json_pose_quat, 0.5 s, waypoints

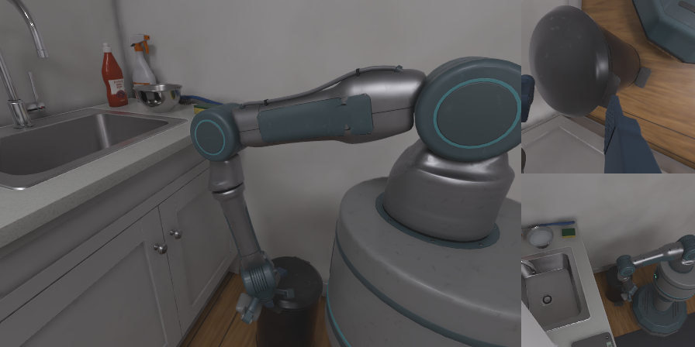R 389 3 407, 21 -40 -89, -25 86 -45, 90. Camera -36 451 1163, 65 -62 -43, -69 -73 1
{"arm": {"position": [0.389, 0.003, 0.407], "rotation": [0.077, -0.149, 0.961, -0.222], "gripper": 0.090}}

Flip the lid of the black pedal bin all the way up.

{"arm": {"position": [0.388, 0.001, 0.346], "rotation": [0.093, -0.152, 0.948, -0.264]}}
